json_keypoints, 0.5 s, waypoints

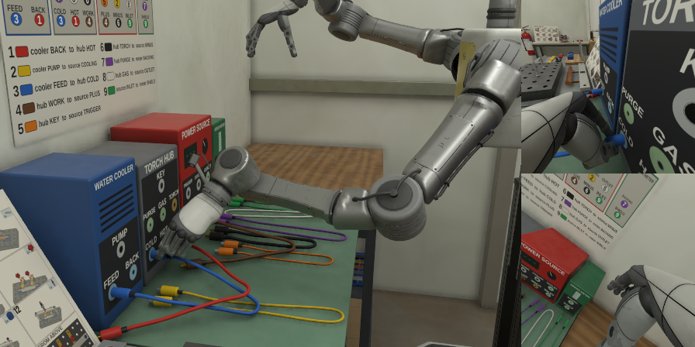R 635 -32 452, 0 0 -100, 100 0 0, 104, tips 9 -10 133, 25 112 135, 7 113 135, -11 113 131. L 749 508 68, 57 -2 -82, 0 -100 3, 2, tips 17 -38 133, 17 -63 135, 7 -49 68, -11 -47 60. Base. Camera 338 1410 507, 21 -94 -27, -97 -22 0
{"right": {"points": [635.1, -31.4, 571.7, 573.0, -31.6, 451.8, 696.7, -31.6, 451.6], "thumb": [8.8, -10.0, 133.1], "index": [24.9, 112.2, 134.9], "middle": [6.5, 112.7, 135.3], "ring": [-11.4, 113.1, 131.4]}, "left": {"points": [680.5, 510.2, 165.8, 749.4, 496.4, 67.9, 749.4, 518.8, 67.3], "thumb": [16.5, -37.8, 133.5], "index": [17.3, -63.5, 135.5], "middle": [7.3, -49.3, 67.7], "ring": [-10.8, -47.0, 60.3]}, "base": [0.0, 0.0, 0.000]}

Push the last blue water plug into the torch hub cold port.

{"right": {"points": [635.9, -31.1, 571.4, 573.7, -31.5, 451.6, 697.4, -31.5, 451.2]}, "left": {"points": [682.3, 510.0, 166.0, 751.3, 495.1, 68.3, 751.4, 519.1, 67.6], "thumb": [16.5, -36.6, 133.5], "index": [17.1, -65.5, 135.4], "middle": [7.3, -49.3, 67.8], "ring": [-10.7, -47.0, 60.3]}, "base": [-0.1, 0.0, 0.000]}
